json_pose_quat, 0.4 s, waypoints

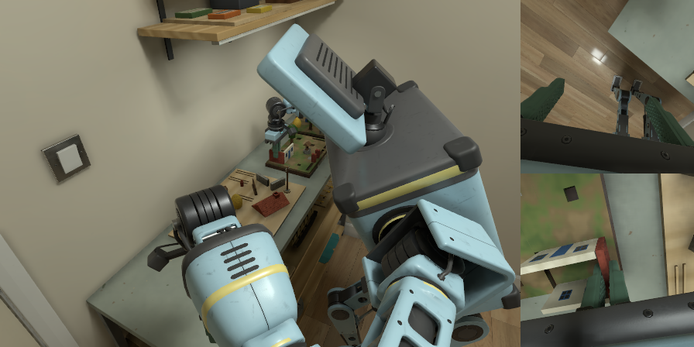R 353 -527 64, 0 0 -100, 42 91 0, 7. L 408 301 244, -1 0 -100, 0 -100 0, 110. Base. Camera 290 624 741, 10 -82 -56, -100 -9 -4
{"right": {"position": [0.353, -0.527, 0.064], "rotation": [0.001, -0.215, -0.977, 0.000], "gripper": 0.007}, "left": {"position": [0.408, 0.301, 0.244], "rotation": [0.002, -1.000, -0.001, 0.003], "gripper": 0.110}, "base": [0.000, 0.000, 0.000]}

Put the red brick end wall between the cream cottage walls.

{"right": {"position": [0.353, -0.527, 0.063], "gripper": 0.020}}
